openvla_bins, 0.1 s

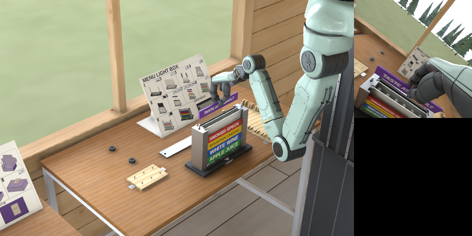R 176 -70 2128, -8 81 58, -69 -46 55, 1, tips 20 46 148, 30 66 150, 8 66 150, -13 51 67. Base. Camera 1344, -1 -85 -52

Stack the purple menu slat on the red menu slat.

134 137 130 128 128 128 0 128 128 128 128 128 128 128 128 128 128 128 128 128 128 128
